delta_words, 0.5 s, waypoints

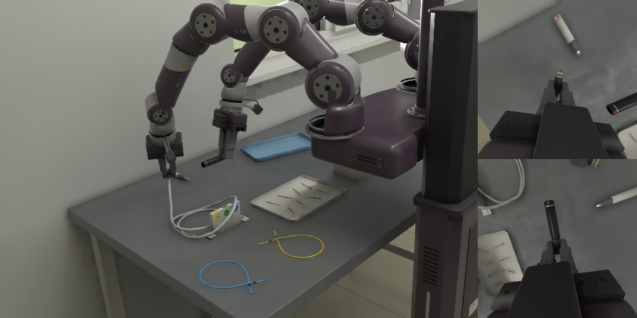R -81 557 1403, -19 97 -17, -65 1 76, 15. L -242 580 1354, -5 94 35, 99 1 11, 14. Base. Camera 655, -3 38 92, 100 8 0

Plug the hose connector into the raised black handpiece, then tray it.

R right 2 down 1 near 12 tipaway 0 close 15 L right 22 up 20 near 13 tipaway 2 cw 33 tipleft 6 close 14 B501500500
